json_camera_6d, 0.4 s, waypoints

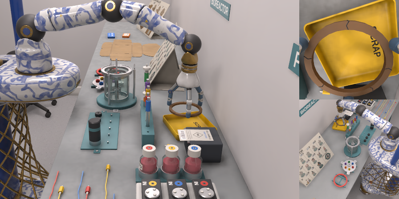R 144 28 1346, -3 92 40, 88 22 -43, 125, tips 0 -71 147, 60 35 147, -62 35 147. Base. Camera 668, 3 -91 -41
{"arm": {"position": [0.144, 0.028, 1.346], "rotation": [0.481, -0.335, 0.810, 0.876, 0.220, -0.429], "gripper": 0.125, "thumb": [0.000, -0.071, 0.147], "index": [0.060, 0.035, 0.147], "middle": [-0.062, 0.035, 0.147]}, "base": [0.000, 0.000, 0.000]}

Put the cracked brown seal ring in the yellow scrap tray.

{"arm": {"position": [0.149, 0.063, 1.361], "rotation": [0.461, -0.340, 0.820, 0.887, 0.213, -0.410], "gripper": 0.110, "thumb": [0.000, -0.065, 0.148], "index": [0.049, 0.031, 0.148], "middle": [-0.051, 0.028, 0.149]}, "base": [0.000, 0.000, 0.000]}
